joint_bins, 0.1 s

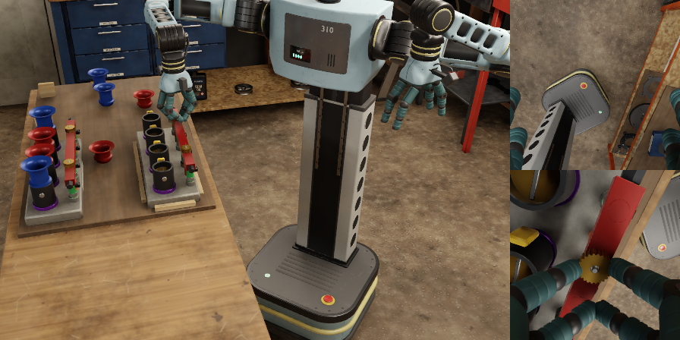R joints 106 74 -104 123 -84 85 72, 399 -269 980, 3 6 -100, -92 39 0, 17, tips 18 -17 130, 19 17 131, -19 5 126, -19 -5 127. L joints 126 82 -95 117 -71 114 9, 355 353 1132, 0 0 -100, 87 -50 0, 112, tips 19 66 131, 19 -66 131, -19 -66 131, -19 66 131. Torso joints 695. Base. Camera 1500 612 1702, -73 -42 -54, -50 86 1

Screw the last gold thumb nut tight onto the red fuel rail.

127 128 129 128 128 128 133 6 128 128 128 128 128 128 128 128 128 128 128 128 128 128 128 128 128 128 128 255 128 128 128 128 128 128 128 128 128 128 128 128 128 128 128 128
